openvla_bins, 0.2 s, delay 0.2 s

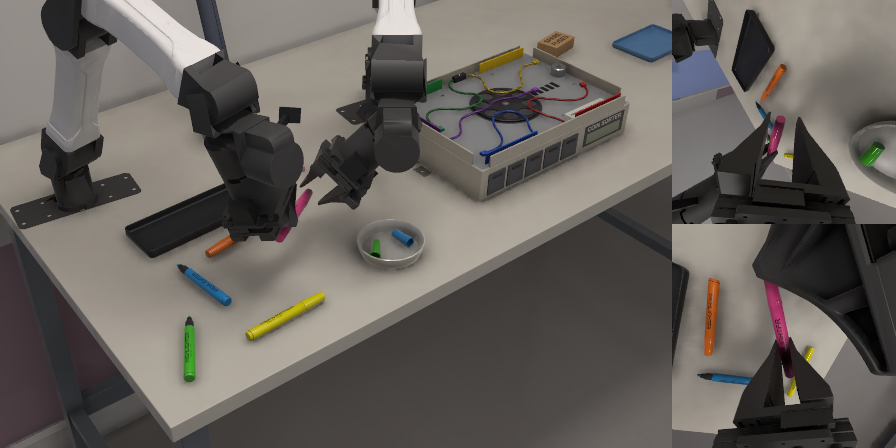R -66 -7 1241, 29 68 67, 92 -2 -38, 14. L -31 -50 1306, -69 61 39, 71 68 19, 34. Camera 822, -2 -80 -60

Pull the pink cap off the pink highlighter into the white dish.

128 128 128 128 128 128 13 127 129 127 127 127 128 115
